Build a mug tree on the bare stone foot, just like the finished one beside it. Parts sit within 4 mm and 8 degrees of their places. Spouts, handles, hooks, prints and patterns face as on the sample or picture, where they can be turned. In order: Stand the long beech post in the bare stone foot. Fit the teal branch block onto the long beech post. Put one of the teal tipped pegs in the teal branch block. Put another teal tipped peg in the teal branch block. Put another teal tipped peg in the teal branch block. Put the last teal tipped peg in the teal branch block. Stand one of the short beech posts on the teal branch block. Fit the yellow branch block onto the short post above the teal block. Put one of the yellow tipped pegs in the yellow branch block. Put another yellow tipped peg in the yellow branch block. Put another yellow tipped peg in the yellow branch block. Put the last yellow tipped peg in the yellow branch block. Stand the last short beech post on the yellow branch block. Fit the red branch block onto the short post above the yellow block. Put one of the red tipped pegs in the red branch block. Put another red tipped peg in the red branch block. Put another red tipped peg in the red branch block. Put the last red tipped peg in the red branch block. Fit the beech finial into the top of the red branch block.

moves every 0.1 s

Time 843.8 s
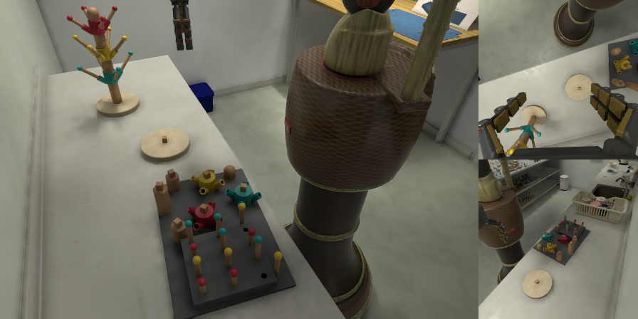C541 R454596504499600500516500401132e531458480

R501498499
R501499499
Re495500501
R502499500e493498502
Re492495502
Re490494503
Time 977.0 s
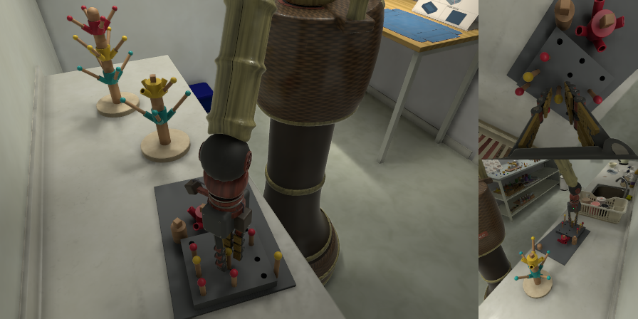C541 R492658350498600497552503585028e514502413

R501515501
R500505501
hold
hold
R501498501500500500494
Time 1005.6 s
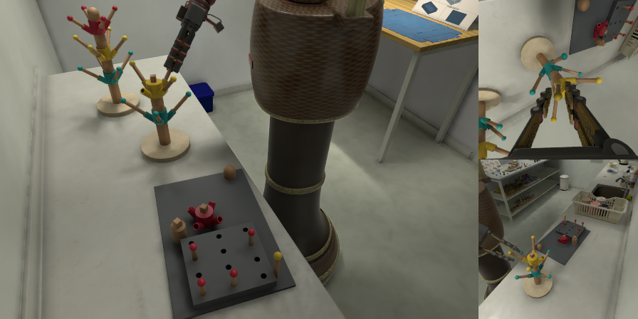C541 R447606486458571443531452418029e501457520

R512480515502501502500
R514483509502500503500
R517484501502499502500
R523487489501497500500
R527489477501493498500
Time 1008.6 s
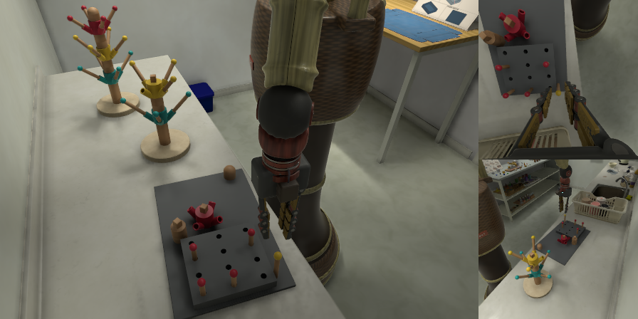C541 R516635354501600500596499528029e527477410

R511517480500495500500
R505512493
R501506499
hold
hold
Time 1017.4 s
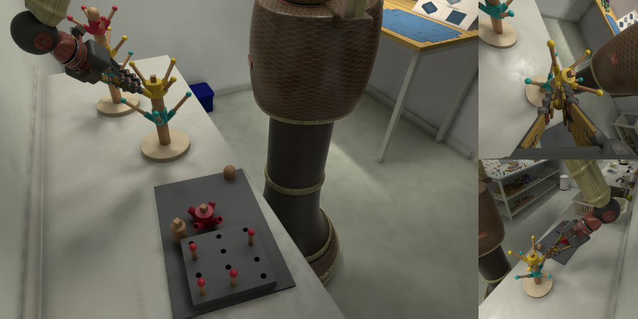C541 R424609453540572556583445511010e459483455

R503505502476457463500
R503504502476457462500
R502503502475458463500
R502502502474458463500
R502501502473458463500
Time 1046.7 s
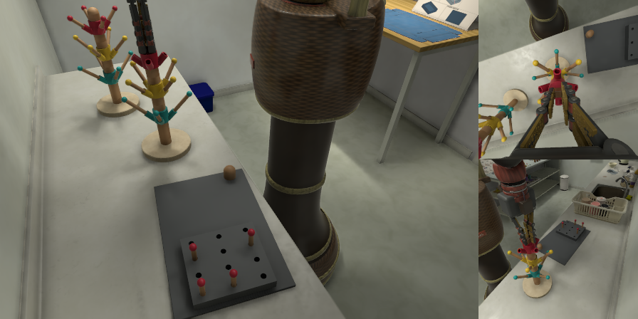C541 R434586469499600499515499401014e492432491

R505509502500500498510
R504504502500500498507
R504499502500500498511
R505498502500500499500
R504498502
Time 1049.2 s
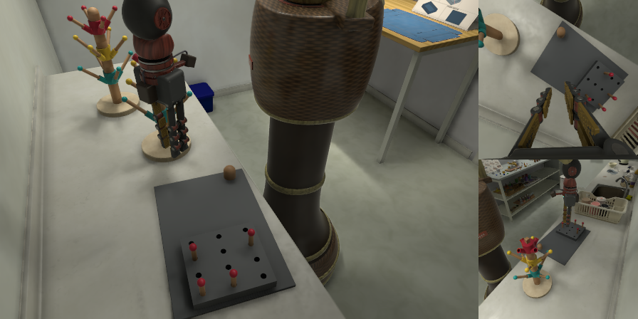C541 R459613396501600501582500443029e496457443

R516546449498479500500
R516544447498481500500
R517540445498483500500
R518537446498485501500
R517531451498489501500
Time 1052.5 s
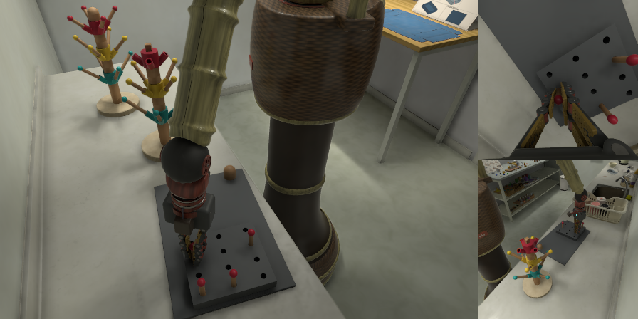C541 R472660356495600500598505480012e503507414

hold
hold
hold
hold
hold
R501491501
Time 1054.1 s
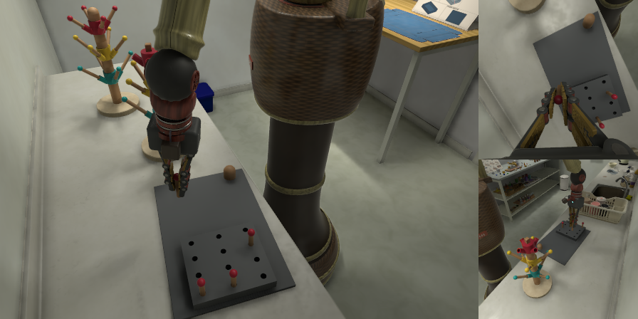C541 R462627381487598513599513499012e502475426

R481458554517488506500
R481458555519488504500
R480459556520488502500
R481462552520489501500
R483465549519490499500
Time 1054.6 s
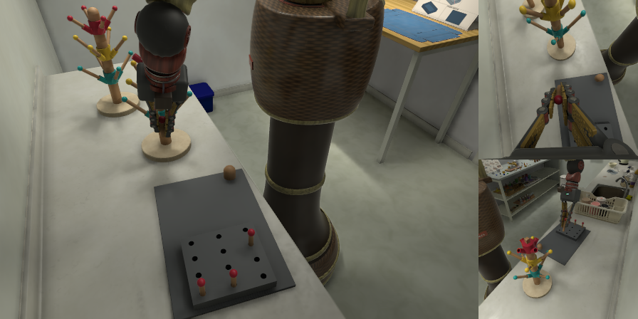C541 R453608405478591536596515522012e502461435

R484466548518492498500
R483466549517493496500
R482465552517494494500
R481464554517495493500
R482466552515496492500
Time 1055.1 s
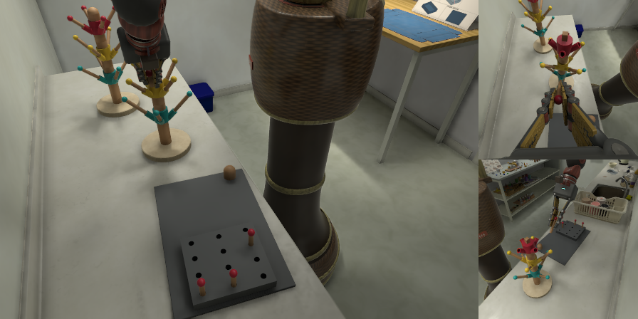C541 R442590433480578560593496537012e498454444

R485471544512498493500
R490479531508499495500
R495487519505500497500
R498493509
R500497504
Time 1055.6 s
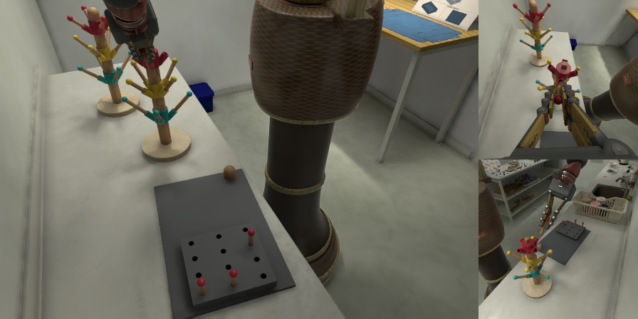C541 R438582445484572567592486537012e494451449

R501498502
hold
hold
hold
hold
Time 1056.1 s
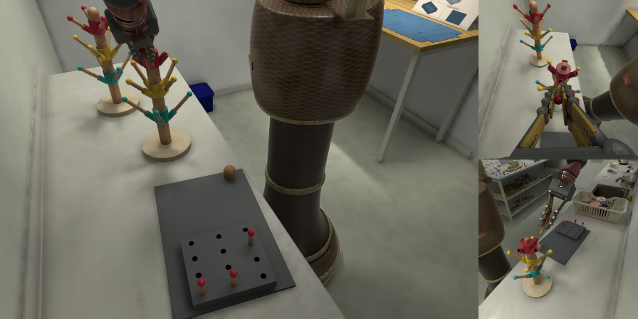C541 R438582445484572567592486537012e494451449

hold
hold
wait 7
R501498507500500499500
R501498512500501498500
R501502514
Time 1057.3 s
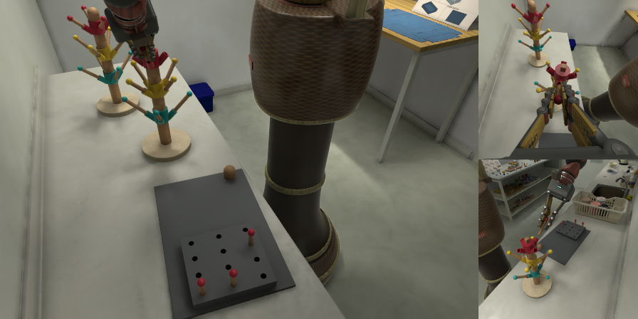C541 R438583448486573567592484536012e494450450

R500506513
R500507510
R500506507501497498500
R501505503504483484500
R502505501507468468500
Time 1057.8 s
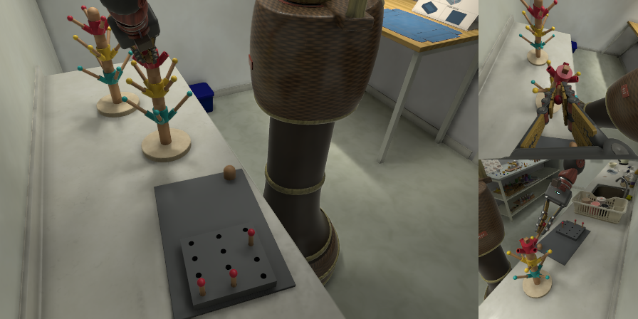C541 R438586451486572568582469548012e491452450

R502504500508460458500
R502505501509458456500
R502505502509458456500
R502505502509459455500
R502504502508459454500
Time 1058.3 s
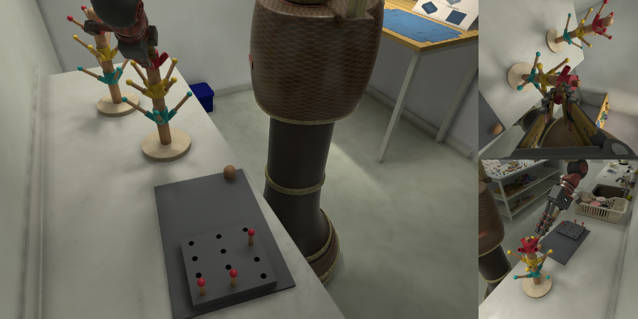C541 R438588450490568573490426567012e489456447

R502503502506465460500
R501502503501492490500
R500502503496522523500
R500502503493537542500
R500501503493540547500
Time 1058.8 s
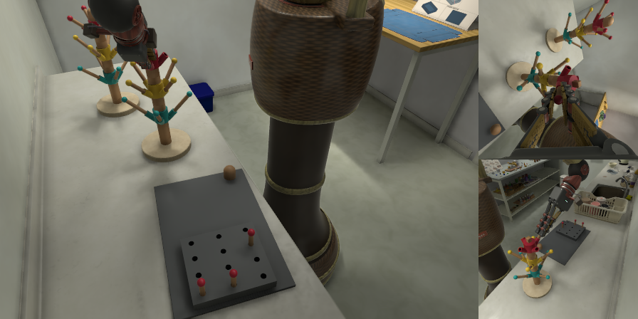C541 R437589450489567573511428568012e488458446

R501501503493540547500
R501501503493540547500
R500501503493540547500
R501501503494535541500
R502501503498508510500
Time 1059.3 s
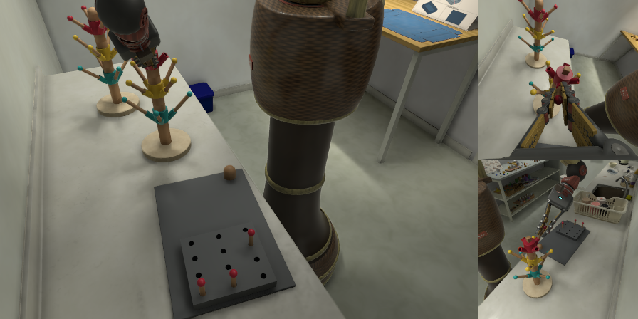C541 R437590451486566574588474540012e489458446

R502501503503479476500
R502501503506463458500
R502501503506463457500
R502501503503476472500
R502500502501490488500
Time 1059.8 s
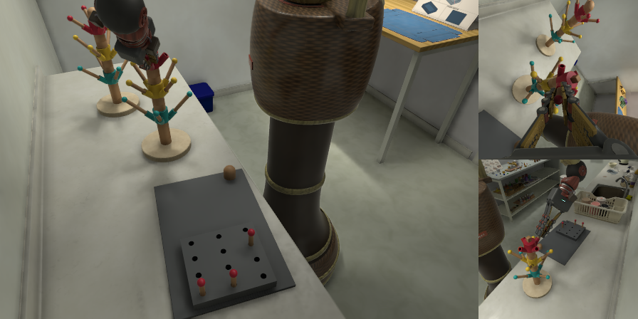C541 R438590451487567573532433567012e489458446

hold
hold
R501501504502485482500
R501502505505470463500
R501503506506463454500
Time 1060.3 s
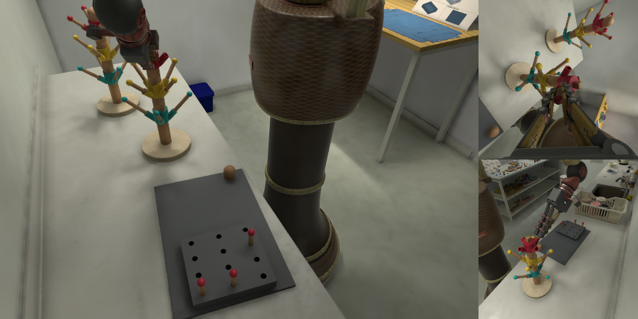C541 R438590452489567573500426567012e488458446

R501504506505466460500
R500504506501492490500
R500503506496521524500
R500502505493537542500
R500502504493537543500
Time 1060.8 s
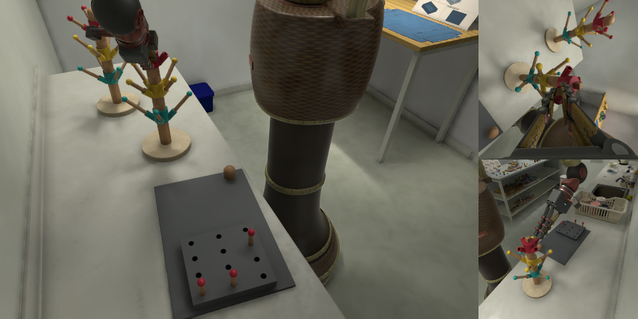C541 R437591453490567573510427568012e487458446

R500502504496525528500
R501502503498511512500
hold
hold
R502500503496500500500
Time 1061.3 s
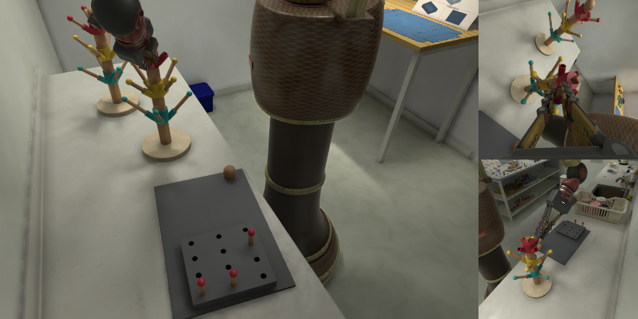C541 R437591453489567574533433566012e487459447

R502498504494499499500
R502496504493499499500
R502495504494500499517
R502496502496500500500
R501497501498500500500
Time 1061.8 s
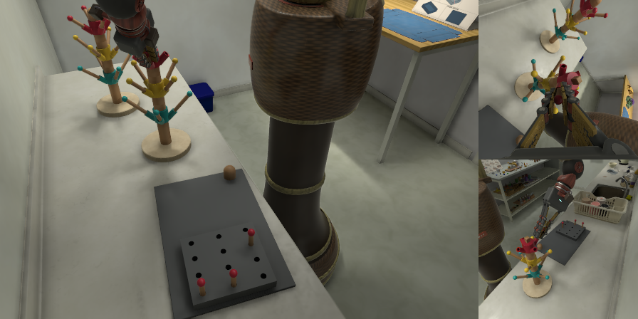C541 R437590454489573567531438572012e489453451

hold
hold
hold
hold
hold
R502497501
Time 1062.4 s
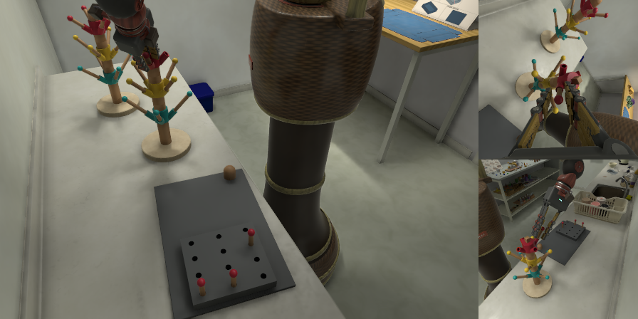C541 R437590453489574567531439573029e489453451

R502493497
R503488491
R503483486
R504480484
R505482484499499503500
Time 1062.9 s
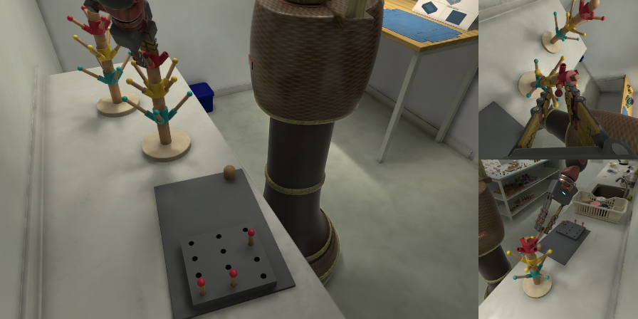C541 R438584448489574567531439573029e492450450

R507487484498499506500
R514496478495500509500
R522503468492503510500
R532512459489506511500
R537518452485508512500
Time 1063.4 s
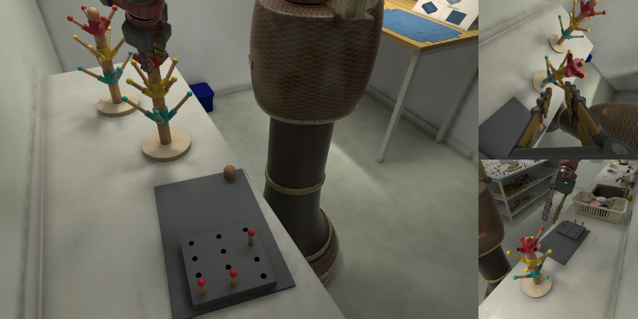C541 R447583433479578559542453577029e501448446

R540524450482511512500
R540527451480514511500
R539532455479517509500
R538535456478519507500
R538540459478521504500
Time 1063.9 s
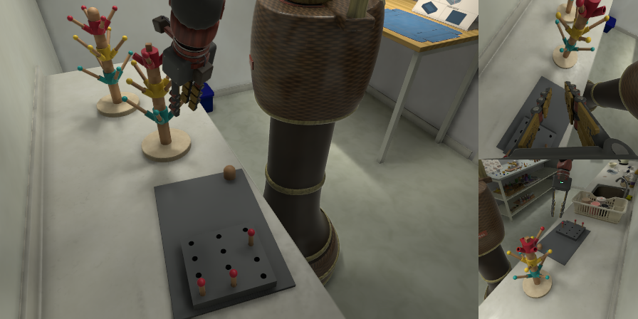C541 R466597410476589539565485574029e512451438

R537542460478522501500
R536544461480522499500
R536544462482522497500
R538545462484521495500
R538543461485520494500
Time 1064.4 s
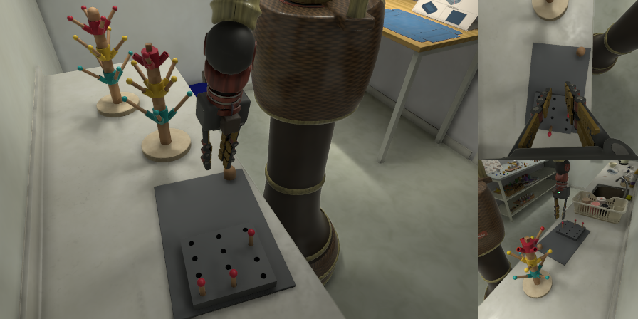C541 R487622387487598514591506542029e516464428

R536540462488518494500
R534536464490515494500
R530532468492511494500
R525528473494508495500
R516521483497505497500
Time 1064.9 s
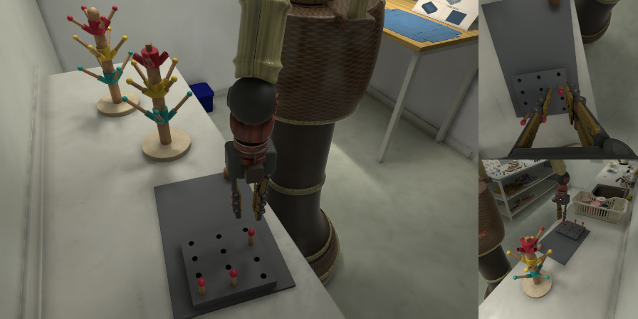C541 R502640370498600502598502519029e520480418

R508514493
R502507498498501499500
R501502501
hold
R501498501500500500500
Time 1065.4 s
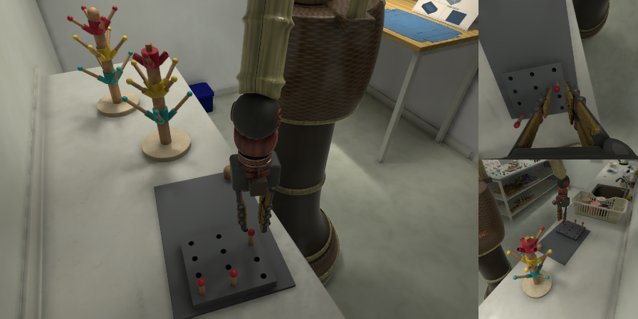C541 R505646366500600499599500515029e520484417

hold
R501499501
hold
hold
hold
hold
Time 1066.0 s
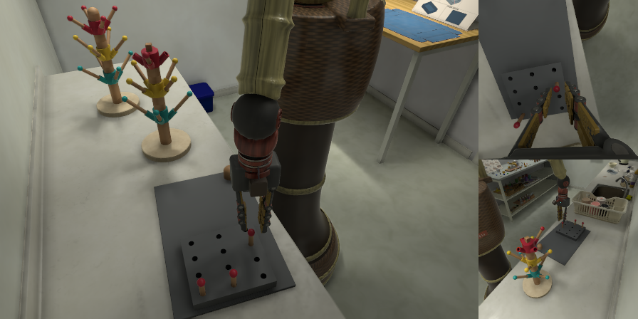C541 R505646366500600500599500515029e520484416

hold
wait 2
R500504500499500503500
R499512499499500505500
R499523499499500505500
R498529499499500503477
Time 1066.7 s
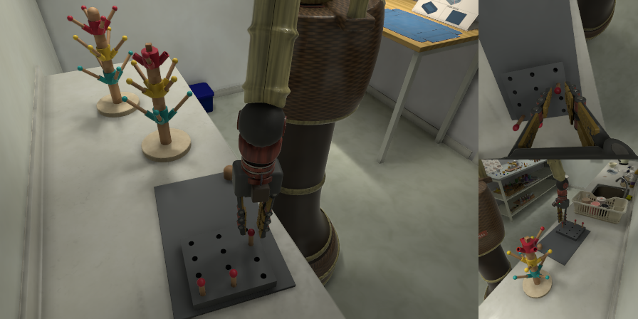C541 R505651365495600499599505515029e522488415

R498527501
R498519501
R500509501
hold
hold
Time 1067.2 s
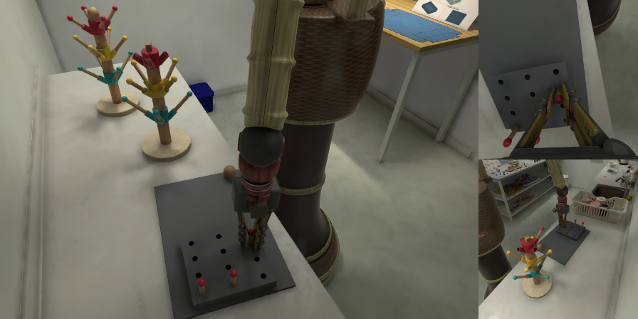C541 R504661365494600498599506515014e521497413

R501498502500500500485
hold
hold
hold
hold
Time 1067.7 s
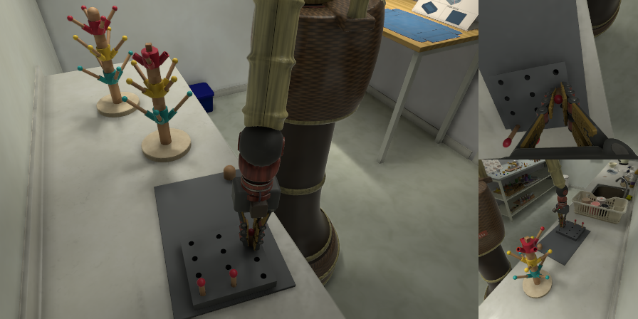C541 R504661365495600499599506515012e521497413

hold
R501490501
R501482501
R500474502500501500500
R499470506500502500500
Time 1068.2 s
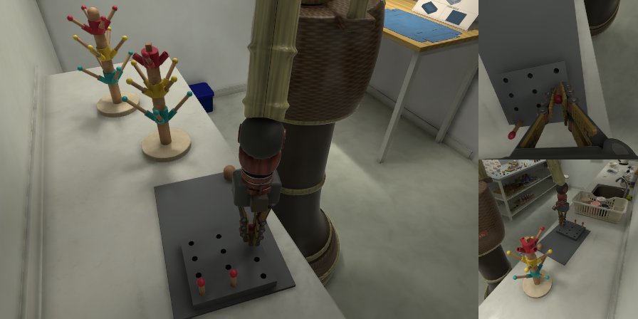C541 R504656365494600498599506515012e521492414

R495468516499506497500
R491469529498511494500
R485469544498517492500
R481469555498522491500
R481469560499527489500
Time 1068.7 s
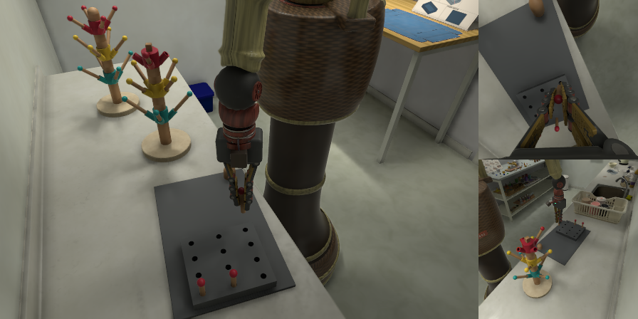C541 R499641379502600495600498496012e512474426

R482469562500531487500
R483468562500534486500
R484468562500537485500
R484467561501539483500
R484466561501540482500
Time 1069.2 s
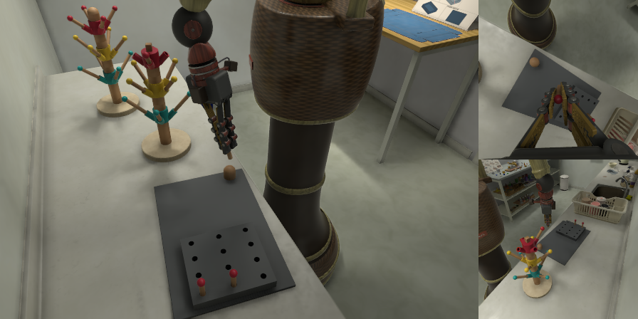C541 R487623414523596485572473436012e497459453

R483466560502540481500
R483465559502540480500
R483465557502539480500
R482464557502539480500
R480464558502539479500
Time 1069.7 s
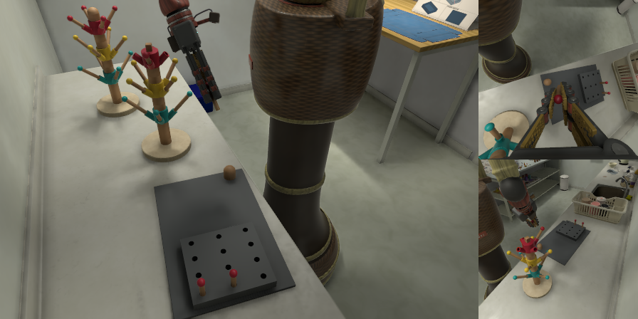C541 R478607441536587466509461408012e486448484

R478463558501538479500
R474465557500536481500
R470466556499534483500
R466470554499531485500
R461474551500529487500
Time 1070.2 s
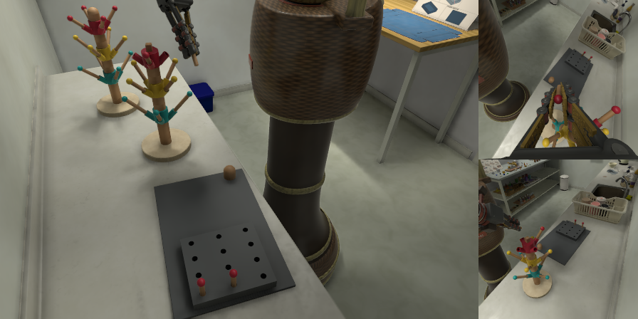C541 R462588473530574440435470430012e483441513

R454480546502526489500
R449485541503523491500
R448492531503518493500
R453497521502513494500
R465500511502508496500
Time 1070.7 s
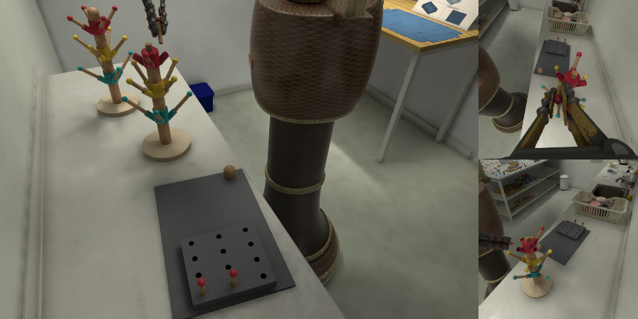C541 R437582491518572433411483458012e479443526

R479500504501505498500
R491500501
R498499500501501500500
Re491502500
R501499499500500500500
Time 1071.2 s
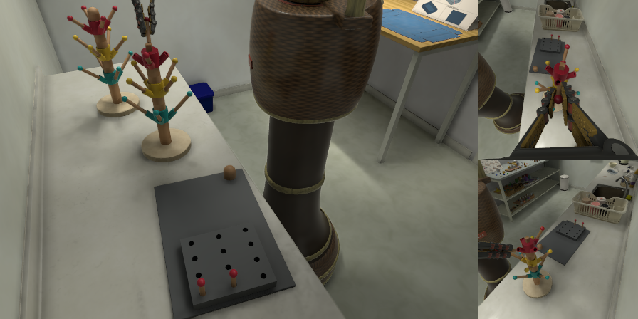C541 R430582492516573433408486462012e476444527

hold
hold
hold
R502498500
hold
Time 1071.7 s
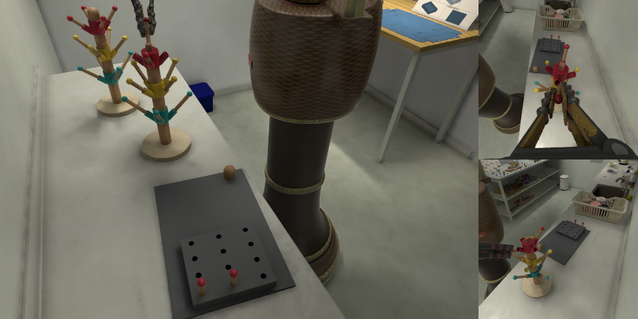C541 R430583492516572433408486462012e476444527

hold
R502499499
hold
hold
R501498499
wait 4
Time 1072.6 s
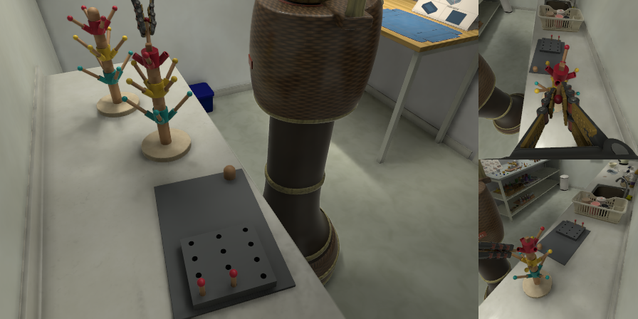C541 R430583492516572433408486462012e476444527

hold
R507497496502501502500
R511497493504503504500
R510499492
R506502493
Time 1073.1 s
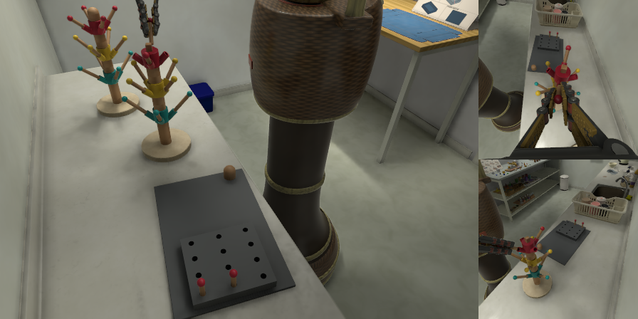C541 R433582490512575435408484465012e480441525

R502506493
R499508495499497503500
R499507498496482516500
R500507499493466531500
R501506499491457541500
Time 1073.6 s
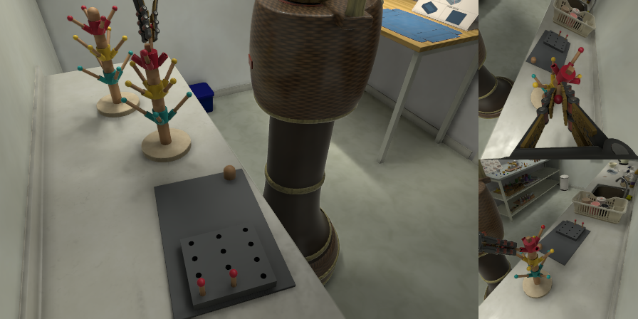C541 R433586488512573433432457441012e478444524

R501506498490456543500
R501506497490457543500
R500506497490458543500
R499503498490460543500
R500500499491460544500e498509503
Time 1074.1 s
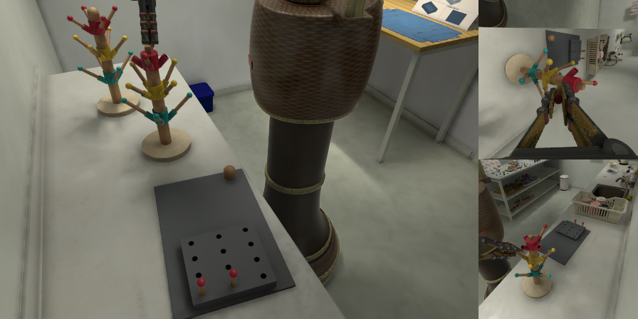C541 R432589487510569428522428434012e477450526

R501499499492460545500
R502499499492461546500
R502499498492461546500
R502499498493464542500
R501499499498490513500
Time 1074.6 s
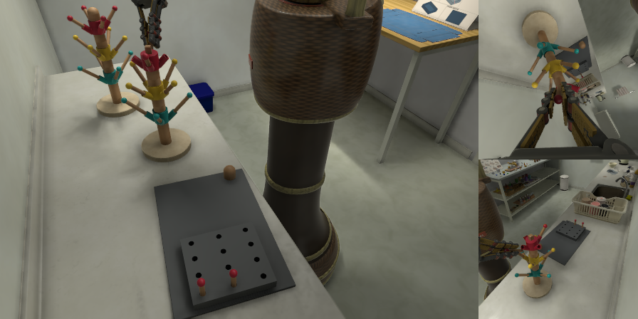C541 R432589487508565425595473487012e479454527

R502500500503520479500
R503500499506537459500
R502500499506539455500
R502500499506539454500
R502499499505537456500
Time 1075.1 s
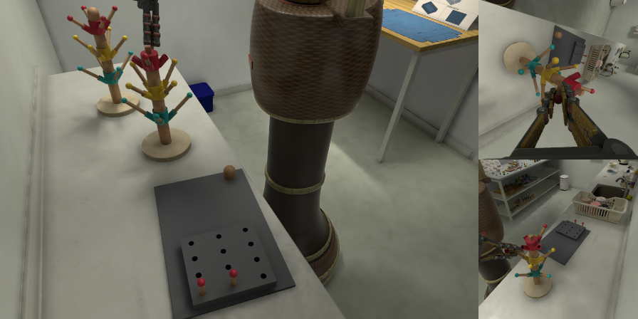C541 R432590486508567427535429439012e477452527

R502499499503525471500
R502499500501510488500
hold
R501498500500500500500
R501498500
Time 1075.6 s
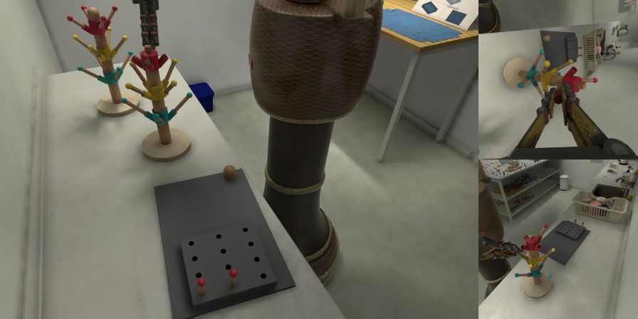C541 R433590486509567427512426434012e476451527

R501499500500498502500
R501500498498485517500
R501501496495470534500
R501501495493462544500
R501500496493461546500
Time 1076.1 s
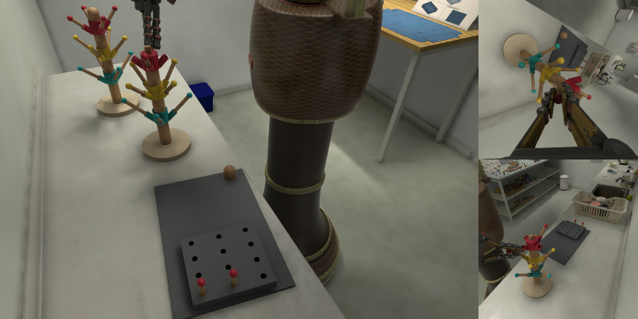C541 R432591485509566426561437451012e477453526

R501500497493461546500
R501500497494465542500
R502500498498490513500
R502499500503518481500
R502498500504522475500
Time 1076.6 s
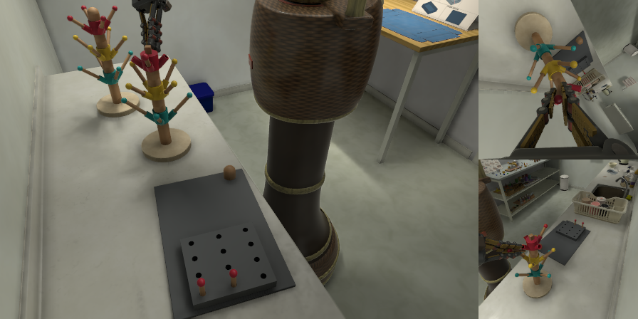C541 R432592484507566425587459472012e478455526

hold
R501498500500502498500
hold
hold
hold
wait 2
